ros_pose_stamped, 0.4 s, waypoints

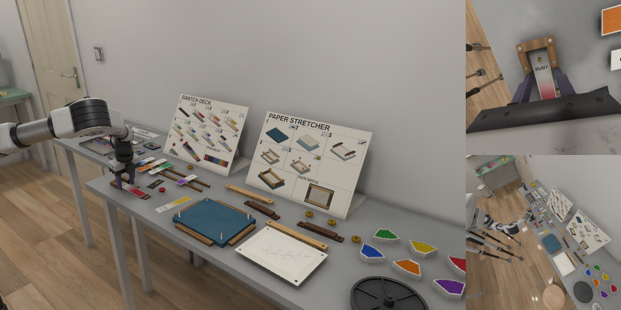R 656 153 17, -6 20 -98, 95 33 1, 46. Base. Camera 428 -1149 680, 44 80 -41, 87 -50 -3
pose: {position: {x: 0.6564, y: 0.1530, z: 0.0174}, orientation: {x: -0.577, y: -0.810, z: -0.064, w: 0.084}}
gripper: {position: 0.0458}
base: {forward: 0.0000, left: 0.0000, turn_left: 0.000}

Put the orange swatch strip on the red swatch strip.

pose: {position: {x: 0.6692, y: 0.1627, z: 0.0654}, orientation: {x: -0.629, y: -0.768, z: -0.077, w: 0.095}}
gripper: {position: 0.0488}
